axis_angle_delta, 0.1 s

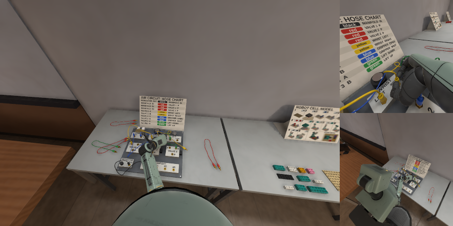R 676 128 52, 62 26 -74, 39 -92 0, 2, tips 22 41 129, 24 72 130, 8 53 89, -14 48 80. Base. Head 3 44. Camera 112 4 889, 72 4 -70, 5 -100 0

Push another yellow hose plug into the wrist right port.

position: 0.0 0.0 0.0; gripper: 0.0; thumb: 0.2 1.1 -0.7; index: 0.3 -1.4 -0.7; middle: 0.0 -0.1 -0.4; ring: 0.0 0.0 -0.4
base: 0.0 0.0 0.0
